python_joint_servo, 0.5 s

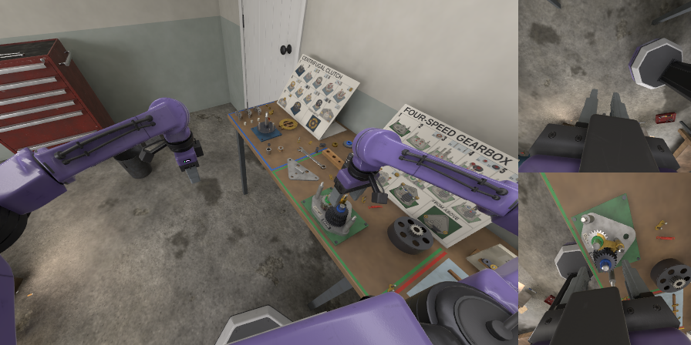R joints 85 90 98 129 -52 -112 72, 377 -351 141, 1 0 -100, 6 -100 0, 62. L joints 103 25 81 82 -44 -107 11, 550 83 179, 0 0 -100, -98 -19 0, 26. Torso joints 719. Base. Camera 125 -19 632, 64 -16 -75, -24 -97 0
right.servo_j([1.480, 1.579, 1.711, 2.254, -0.903, -1.960, 1.256])
right.gripper.move(0.062)
left.servo_j([1.791, 0.444, 1.420, 1.436, -0.772, -1.871, 0.193])
left.gripper.move(0.026)
torso.move(0.719)
base.move(0.000, 0.000, 0.000)

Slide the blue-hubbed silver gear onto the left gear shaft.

right.servo_j([1.505, 1.415, 1.713, 2.077, -0.875, -2.009, 0.870])
